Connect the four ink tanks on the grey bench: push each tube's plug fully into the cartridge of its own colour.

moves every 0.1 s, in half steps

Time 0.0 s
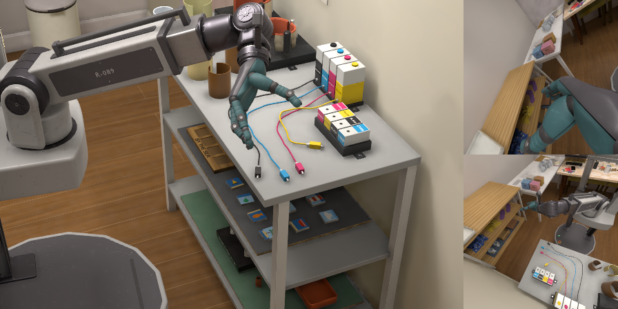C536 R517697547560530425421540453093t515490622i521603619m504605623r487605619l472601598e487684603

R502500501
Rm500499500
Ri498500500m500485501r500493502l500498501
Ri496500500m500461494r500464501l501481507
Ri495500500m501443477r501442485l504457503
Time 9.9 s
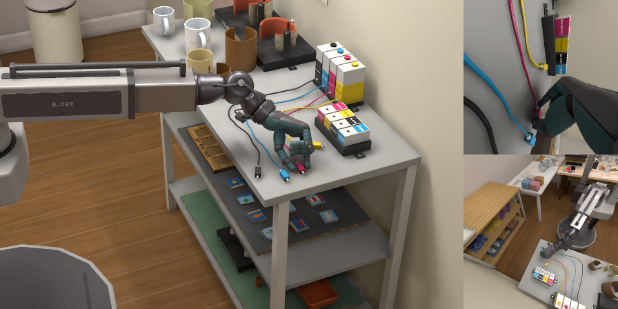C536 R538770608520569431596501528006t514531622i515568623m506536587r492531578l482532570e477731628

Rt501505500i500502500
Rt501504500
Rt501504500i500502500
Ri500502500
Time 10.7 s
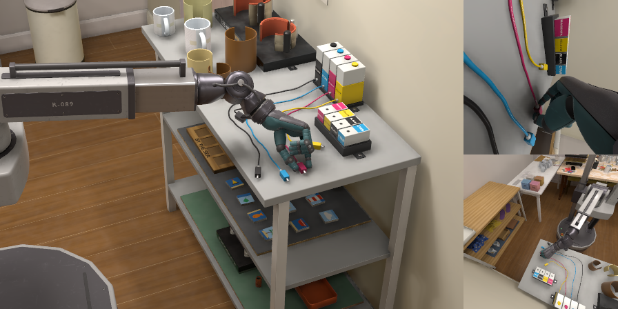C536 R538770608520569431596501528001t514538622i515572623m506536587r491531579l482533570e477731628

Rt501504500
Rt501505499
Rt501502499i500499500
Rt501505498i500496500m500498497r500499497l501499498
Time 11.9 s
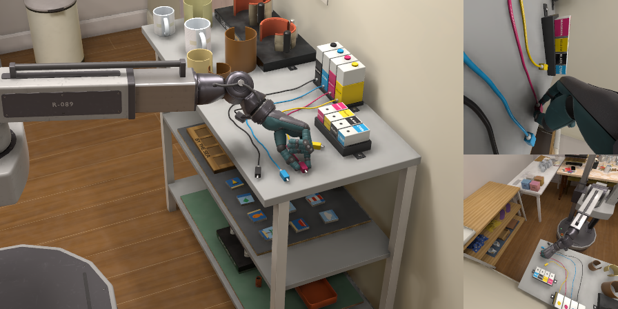C536 R538770608520569431596501528000t515542621i515569623m506536582r492529571l483531564e477731628

Rt501505499i500498500m500499496r500500496l501500498
Rt501505499m500499496l501500498
Rm501499496r500500497
Ri501496499m501499496r500500497l501500499
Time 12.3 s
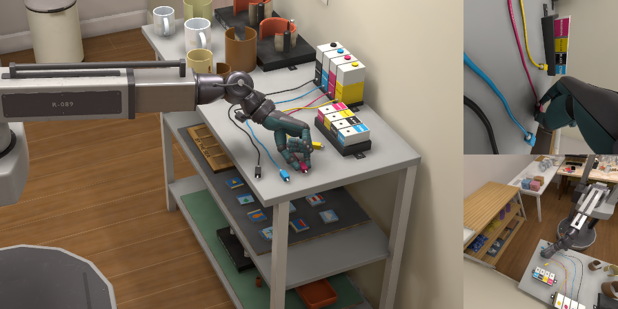C536 R538770608520569431596501528000t515543621i515570623m506535579r492529569l483531561e477731628

Rt501505498
hold
Rt500506498m500498497r499500498
Ri500496500l501500500
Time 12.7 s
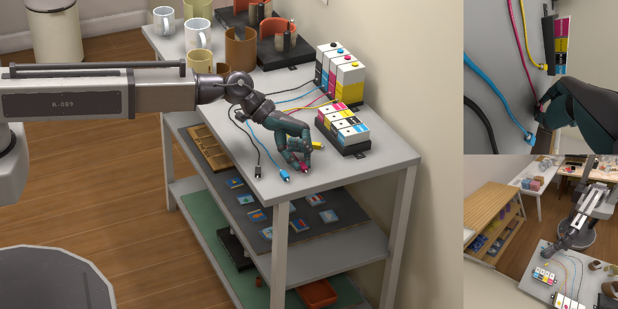C536 R538770608520569431596501528000t515543621i516569622m507535577r492529567l483531560e477731628

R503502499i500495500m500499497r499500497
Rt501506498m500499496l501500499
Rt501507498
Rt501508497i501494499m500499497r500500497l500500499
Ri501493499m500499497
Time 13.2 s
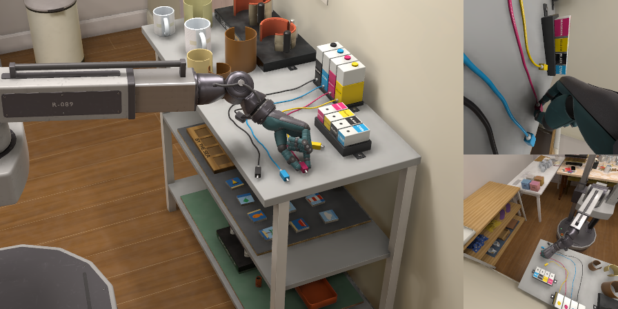C536 R538770608520569431596500528000t515544621i515569623m507534574r492529565l483531558e477731628

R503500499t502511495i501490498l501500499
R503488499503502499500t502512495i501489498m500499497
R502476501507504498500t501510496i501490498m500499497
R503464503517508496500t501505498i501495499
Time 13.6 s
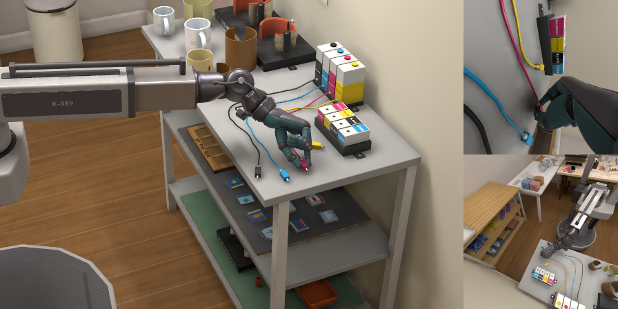C536 R538767608519571432596499527000t515544621i515568623m507534572r492529564l483531557e477729628

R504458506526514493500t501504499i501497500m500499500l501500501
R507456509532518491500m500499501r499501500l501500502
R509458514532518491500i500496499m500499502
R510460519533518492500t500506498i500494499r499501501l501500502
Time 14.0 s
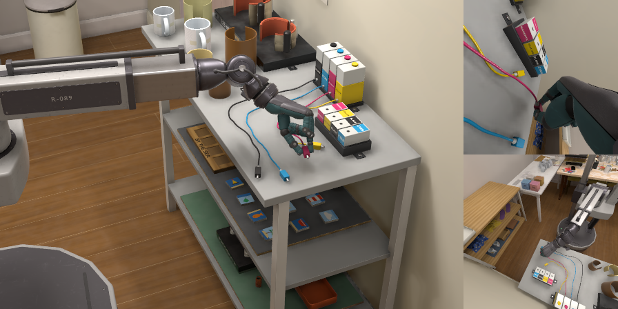C536 R539760610517581444598490516000t515544621i516569623m507533572r492529565l483531558e479720627

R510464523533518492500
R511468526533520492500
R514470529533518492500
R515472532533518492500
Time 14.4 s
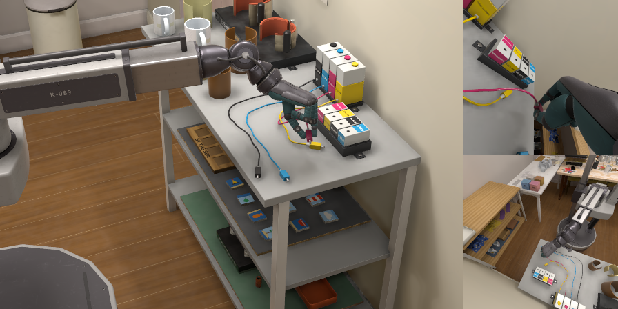C536 R541753616516591463598482499000t515543622i516569623m507533572r492530566l483531559e481713628

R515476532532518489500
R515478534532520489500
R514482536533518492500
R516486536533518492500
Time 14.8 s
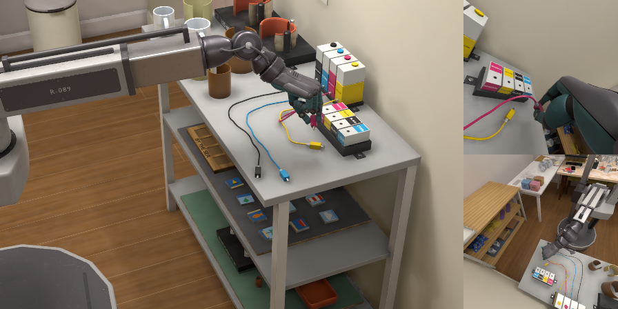C536 R544748625520597486595477479000t515543622i516569623m507533572r492530566l483531559e482708630

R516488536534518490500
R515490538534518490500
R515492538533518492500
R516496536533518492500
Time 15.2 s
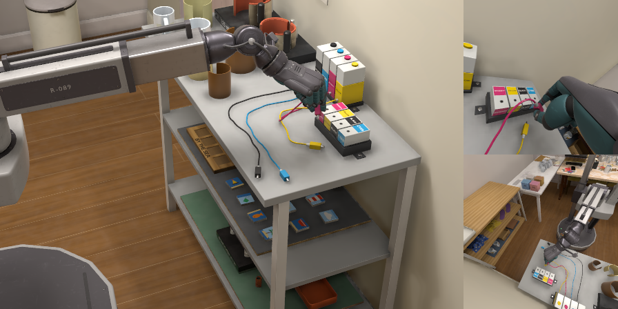C536 R548745634526596507589478461000t515543622i516569623m507533572r492530566l483531559e484707633

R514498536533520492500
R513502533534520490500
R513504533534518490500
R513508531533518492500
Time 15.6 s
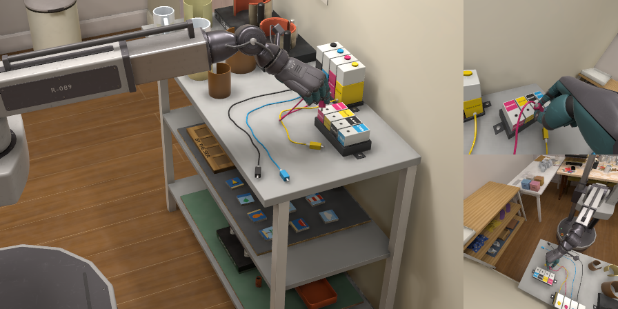C536 R551745642536590526581484444000t514543622i516568623m507533572r492530566l483531559e484709636

R513508531533518492500
R511510526533518492500t501508497l501500502
R510512523532518491500
R508514518529516492500
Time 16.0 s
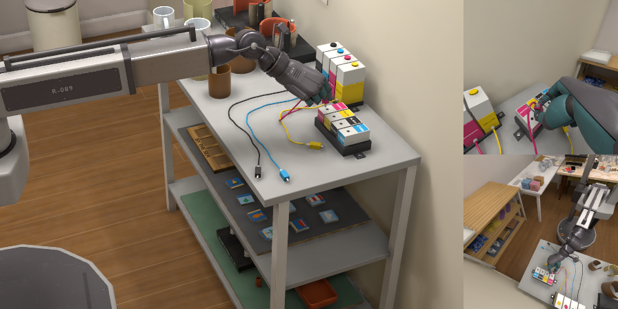C536 R554747648545579540572494431000t514543622i516568623m507533572r492530567l483531559e485714639

R506512513524514494500
R503508508515508495500
R502506505507504498500
hold
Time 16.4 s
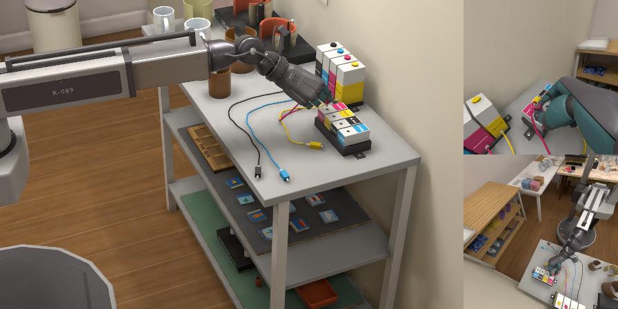C536 R555749651551572546567500426000t514543622i516568623m507533572r492530567l483531560e484717640

hold
R503500499
hold
hold
hold
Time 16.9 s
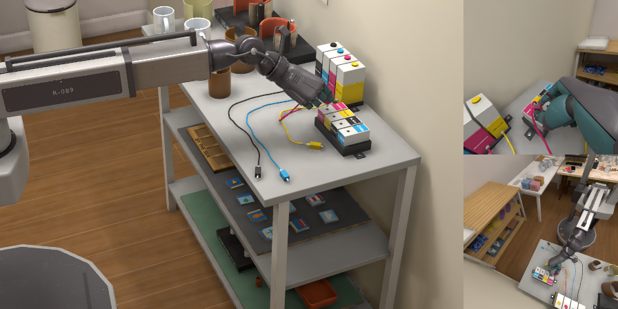C536 R555749651551572546567500426000t514543622i516568623m507533572r492530567l483531560e484717640

R501500498504500500500t502508497
R501502498510500502500
R501504498514500501500
R501504496516500502500
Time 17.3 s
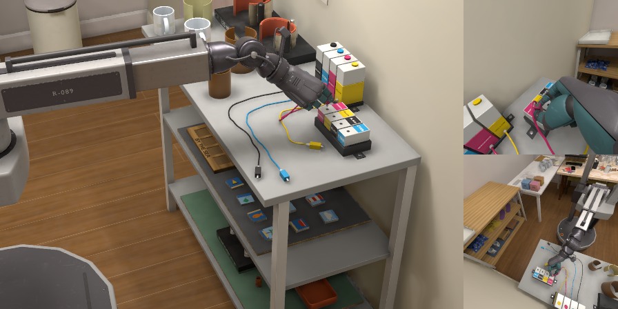C536 R555749651551569552567506426000t514543622i516569623m507533572r492530567l483531560e484717639

R500504496514500503500
R500504496510500502500
R501502498506500502500
hold
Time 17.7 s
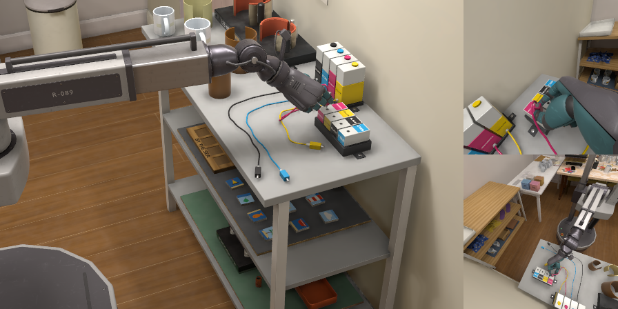C536 R555750651550566556567512427000t514543622i516569623m507533572r492530567l483531560e485718636

hold
hold
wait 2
R502504501498500499500
R502508501496500499500
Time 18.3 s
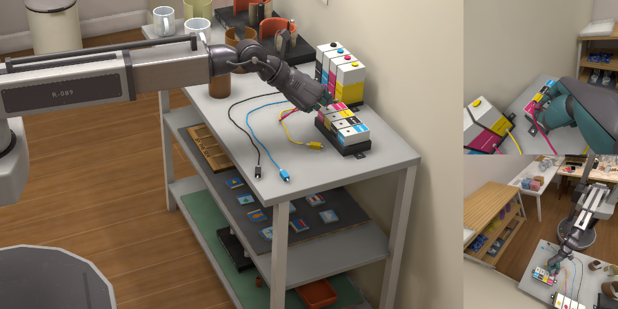C536 R555750651550567556567511427000t515543622i516569623m507533572r492530567l483531560e485718636

R502510501
R503508499
R503506499
R503506499
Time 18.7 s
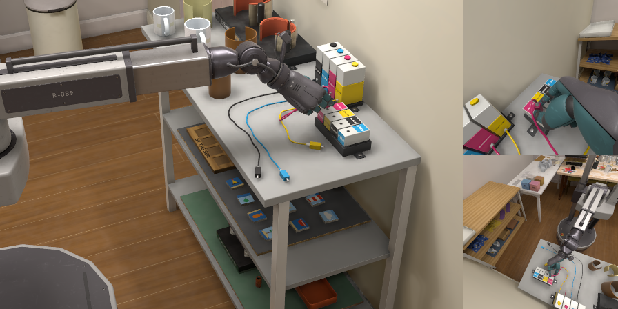C536 R555752651550567555567510427000t515544622i516569623m507533572r492530567l483531560e485719637

hold
Rt501509497m500500501l501500501
Rt501510496i500493499m501500500r500500497l501500500
R502504501t501511495i501491498m500500499l501500499
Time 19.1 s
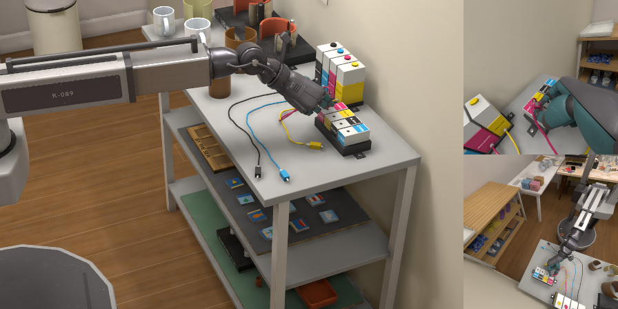C536 R555752651550567555567510427000t516545621i515569623m507533572r492530566l483531559e485720637

Rt501513494i502486497
R501508503t502521489i503477494
R499510502t503525486i504472492m500499499
R499514502r500500498l501500500
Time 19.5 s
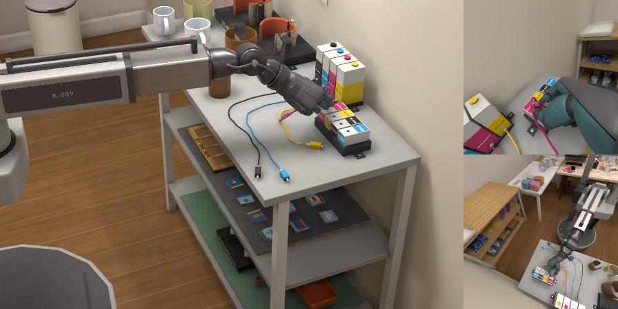C536 R555752651550567555567510427000t517546621i518569623m507533572r492530565l483531558e485720637

R501518503m500499498
R503520503l500500499
R501520503
R501522503
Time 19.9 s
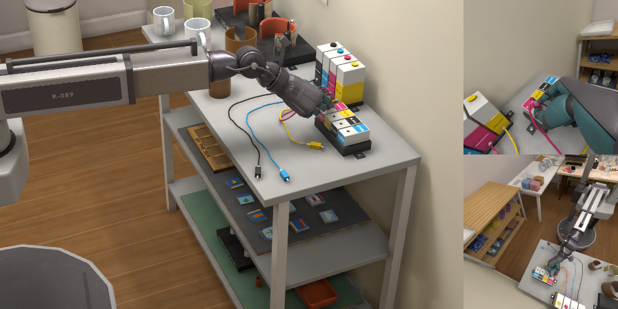C536 R555755651550567555567510426000t517547620i520569623m507533572r492529564l482531557e485722637

R503522503
hold
R503518503
hold
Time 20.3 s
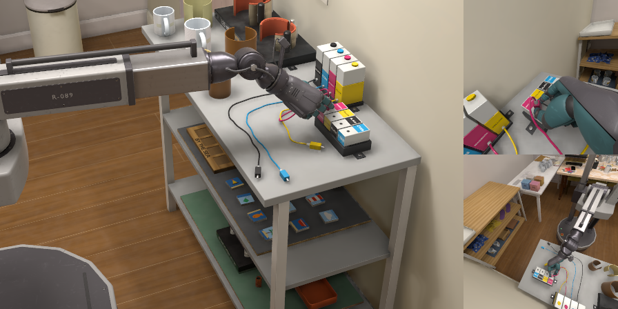C536 R555755651551566555567509426000t517547620i520569623m507533571r492529564l482531557e485723637

R505518504501500503500
hold
R505516504t501518491i499477494l501500500
R503514503t500506498i499493499m500500499
R503510503t500499500i500501500m500500501l499500500
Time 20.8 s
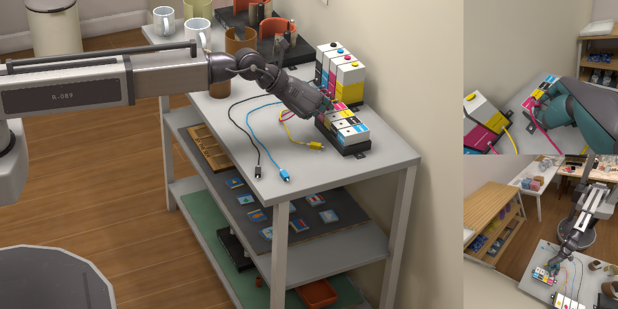C536 R555756651551566555567510426000t517546620i520570623m507533571r492529564l483531557e484723637

R502506501m500500501l499500500
R501496498t500499500m500499500
R501494496i501500500m500500499l501500500
R504498495t500499500
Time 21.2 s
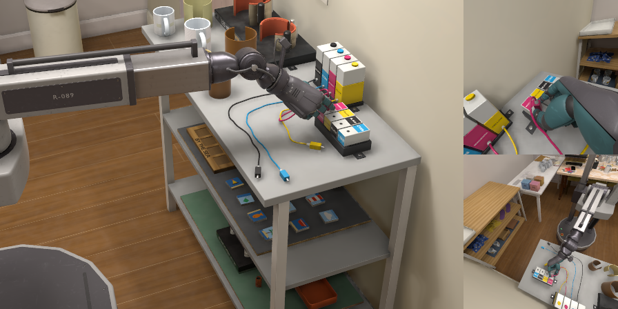C536 R555755651550567555567510427000t517544621i520572623m506533572r492529564l482531556e485723637

R505500493
R507502494t501500499
R507502494i500499500
R505500493t501503498i499498500
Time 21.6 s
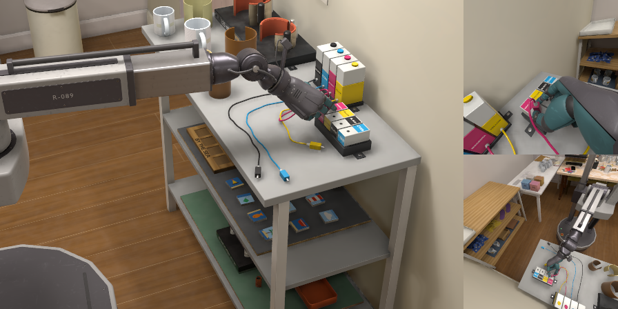C536 R556755650550567555567511427000t517540621i521571623m506533571r492529564l482531556e485723636

R497490486t501505498i499498500
R489482479498498499500i499497500
R485480477491492496500t502508497
R487482478483484493500i500497500
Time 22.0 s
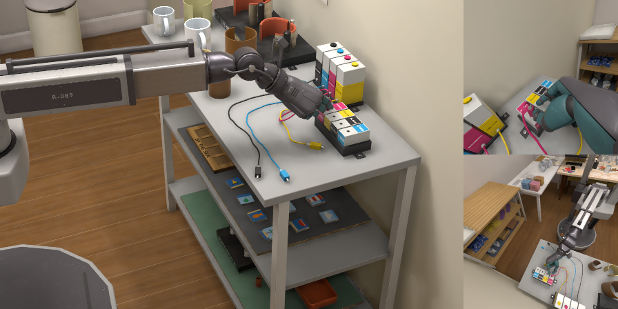C536 R553752646549568554570506429000t518544620i520568623m506533571r492529564l482531556e483720633

R490484483477478493500t500503499i499498500m500500502r500500502l500500502
R491486486473476492500t498492502i497499500m500501507r499501505
R490490487471476491500t497486503i497499500m500502511r499501506l500501508
R491492486471474491500t498486502i497499499m500502511r499501506l501500508
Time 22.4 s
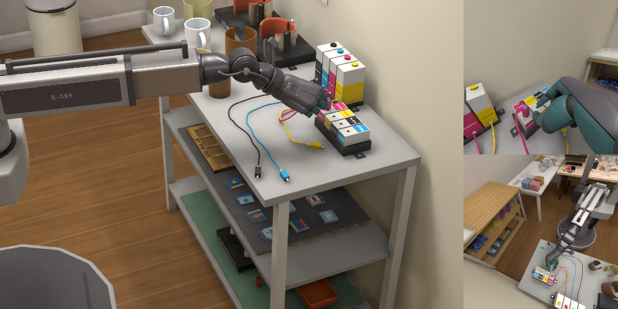C536 R551750643544576548581489443000t516537621i517566623m507534580r491530569l482531561e480719629

R493492486471474491500t499490501m500502507r500501505l500501509
R493492486472474489500t500496500i499499500m500501505l500501505
R492494488472474489500t500495500i499503500r500501503l500502504
R494496489471474491500t499495500i499505500l500501502
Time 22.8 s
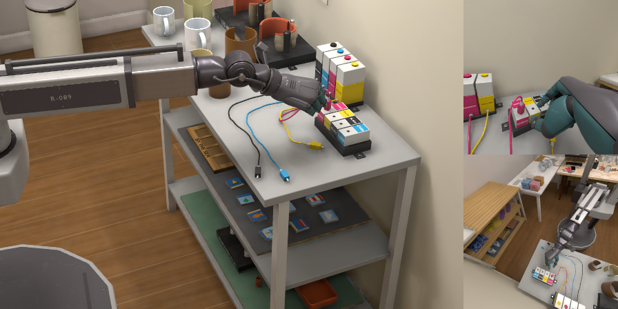C536 R549748640542582539589473463008t515529622i515567623m506536586r492532575l482532568e478718625

R494496489473474492500r500500502l500501502
R494498489473474492500t500497500
R494500489471474491500r500500501l501500502
R494500489471474491500r500500501
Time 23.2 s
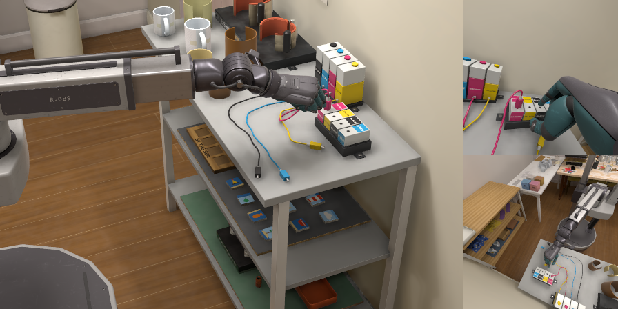C536 R547748638540587529591462487013t515525622i515570623m506536586r492532577l482532570e477718621

R494502489471474491500r500500501
R496502490471474491500
R495504491471474491500
R495504491471474491500
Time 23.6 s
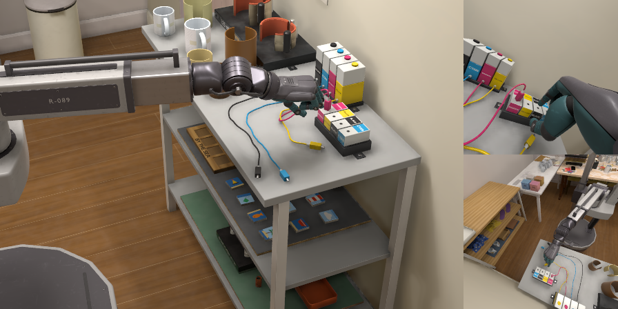C536 R546749635542589518589456513013t515525622i515570623m506536586r492532578l482532570e476718617

R495506491473474492500
R495508491473474492500
R497508492471474491500
R496508494471474491500
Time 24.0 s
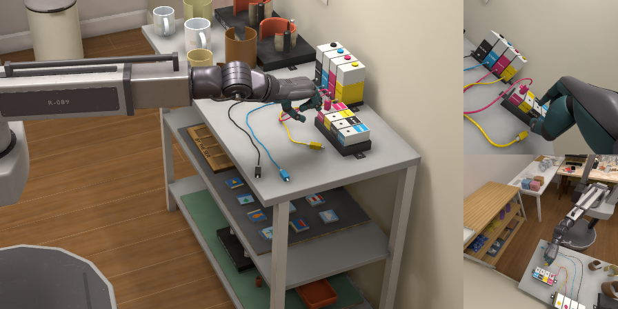C536 R545750633545589508581455538013t515525622i515570623m506536586r492532578l482532570e476719614

R496510494471474491500
R496512494471474491500
R497512492471474491500
R497512492473474492500
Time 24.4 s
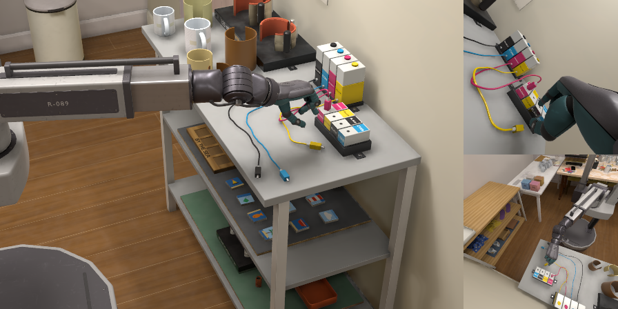C536 R544752632550586498569461561013t515525622i515570623m506536586r492532578l482532570e477720612

R498514495473474492500
R497516497471474491500
R497516497471474491500
R497518497471474491500
